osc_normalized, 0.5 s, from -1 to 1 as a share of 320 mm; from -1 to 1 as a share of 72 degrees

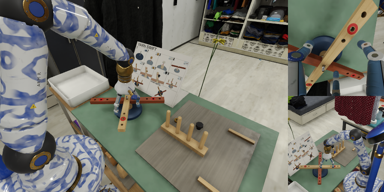R 436 91 934, -7 12 -99, -71 69 13, 119, tips 0 -69 150, 58 33 150, -58 33 150. Base. Camera 127 -372 1419, 54 56 -63, 70 -72 -4

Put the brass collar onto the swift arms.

[0.000, 0.000, 0.000, 0.000, 0.000, 0.000, -1.00, 0.000, -0.012, -0.004, 0.011, 0.005, -0.004, -0.015, 0.008, -0.004, 0.000, 0.000, 0.000]
